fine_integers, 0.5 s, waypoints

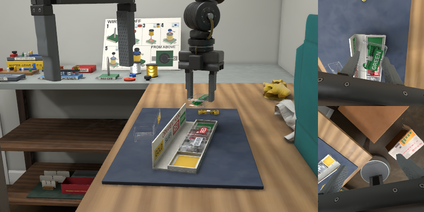R 627 -81 1068, 0 0 -100, 0 -100 0, 110. L 465 415 899, 0 0 -100, 98 20 0, 50. Camera 987 -378 1138, -62 74 -27, 77 64 -2
62732,-8096,106780,-31416,2,-2,11000,46544,41465,89914,19815,24357,-61,5032

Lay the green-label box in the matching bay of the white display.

62742,-8092,106768,-31413,2,3,11000,47870,41504,85202,17283,26228,-24,4674
